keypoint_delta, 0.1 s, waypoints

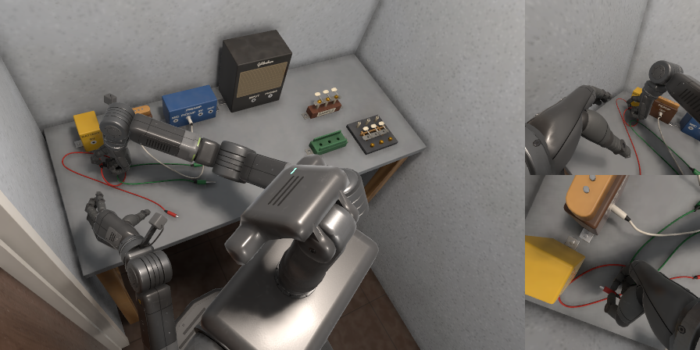R -311 1001 596, -71 66 -24, 61 75 23, 0, tips 18 35 106, 19 55 108, 7 45 62, -10 43 56, -22 42 51. L -199 878 420, -1 60 80, 96 23 -17, 96, tips 15 12 123, 21 -106 124, 4 -106 125, -13 -107 122, -28 -104 102. Base. Camera 1854, 14 85 52, 99 -16 0

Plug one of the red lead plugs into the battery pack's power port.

R502500497497496500503503502t501507496i501493496m500500501r500500499l501499500 L500500500500500501499500499 B499500500
